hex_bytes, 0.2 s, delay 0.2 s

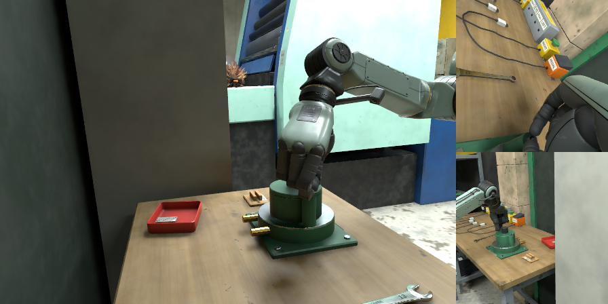R 129 196 513, -9 99 5, -49 0 -87, 0, tips 23 42 128, 25 69 130, 8 52 83, -14 50 74. Camera 1110, -1 21 98, 100 5 0

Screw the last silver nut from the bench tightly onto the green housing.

8057F880A85C80BB39FFF80080E7FE7F77EE7FA80080D7DD8008027E8
